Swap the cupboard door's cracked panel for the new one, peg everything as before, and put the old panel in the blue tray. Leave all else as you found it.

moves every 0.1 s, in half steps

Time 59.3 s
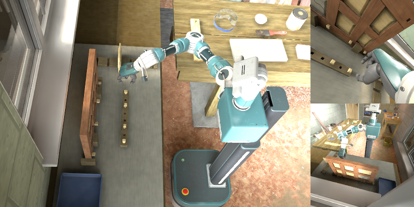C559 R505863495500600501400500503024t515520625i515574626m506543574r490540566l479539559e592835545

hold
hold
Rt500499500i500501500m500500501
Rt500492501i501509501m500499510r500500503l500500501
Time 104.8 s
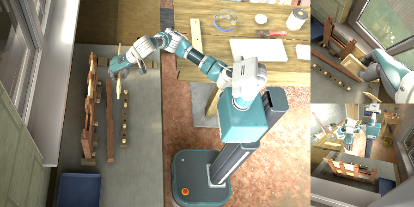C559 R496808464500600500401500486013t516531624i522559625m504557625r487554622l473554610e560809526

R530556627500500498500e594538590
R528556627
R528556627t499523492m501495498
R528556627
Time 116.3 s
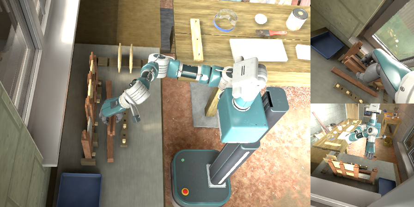C559 R494819413500600500401500486025t516525625i521565626m504563625r487561622l472559609e541810485

R558620452502498498500e504568501
R548626452e507574493
R546624451500498498500e510574486
R546626451e512574486
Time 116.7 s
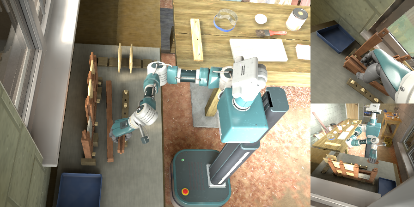C559 R503846403501600501401501485025t516525625i521565626m504563625r487561622l472559609e543824484

R544624453e513568483
R541624458e517568483
R536622463500498498500e519566484
R524610477e521556494
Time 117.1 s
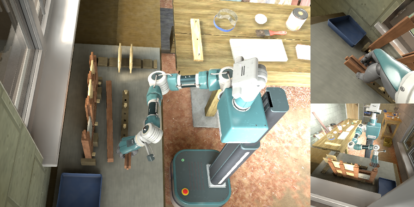C559 R511872395502600501401502484025t516525625i521565626m504563625r487561622l472559609e546839480

R510592490e518544501
R504566497
R502544500t499525492r501494498
R502524500
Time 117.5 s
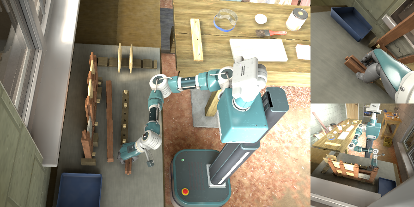C559 R512886395502600501401502484025t515525625i521565626m504563625r487561622l472559609e549846480

R502516500
hold
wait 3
R502500498
R500500498
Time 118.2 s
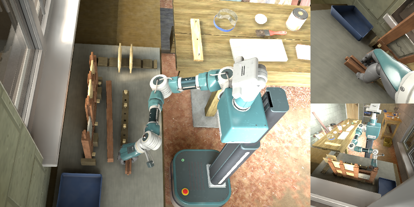C559 R512887395502600501401502484025t515525625i521565626m504563625r488560622l472559609e550847480

hold
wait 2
Rt499513497i500492498m500498499r500497499
Rt500499500i500499500m500499500r500499500
Ri500501500m500501500r500501500l500501500
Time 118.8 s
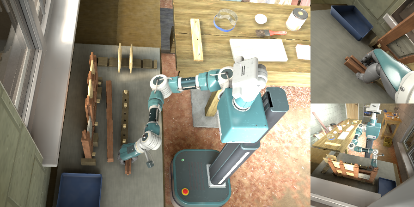C559 R511887395502600501401502484026t515523625i521565626m504563625r487560622l472559609e550847480

Rt500499500i500502500m500502500r500502500l500502500
Rt500499500i500503500m500503500r500503500l500503500
Rt500498500i500503500m500503500r500503500l500504500
Rt500494499i500508499m500508500r500509500l499512500
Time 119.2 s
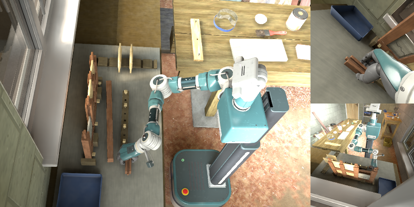C559 R511887395502600501401502484031t515521625i521568626m504566625r487563622l473562609e550847480

R502496498i500509499m500510500r500509500l500513501
R502478500r500509500l500512500
R500456502t500499500i500503500r500507500l500508500
R490434514t500501500
